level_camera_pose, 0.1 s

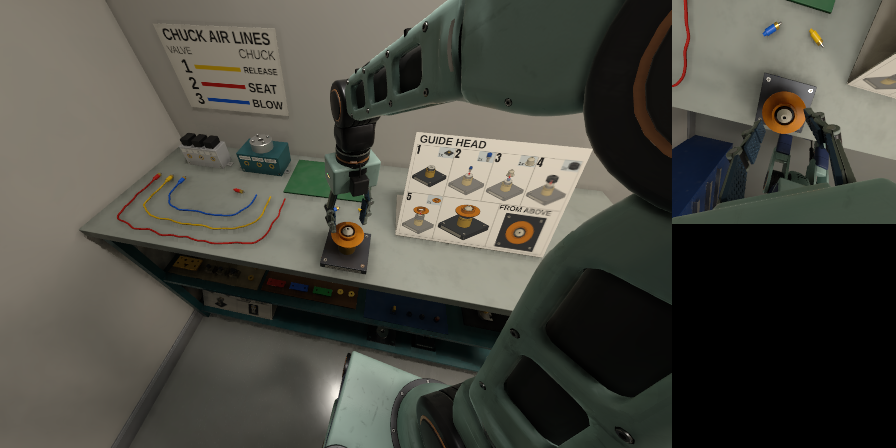R 31 425 374, 0 100 1, 95 0 32, 70. Base. Camera 567, 0 76 65, 100 0 0
R508606344500600501595500532070 B500500500

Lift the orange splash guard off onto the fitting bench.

R508611344
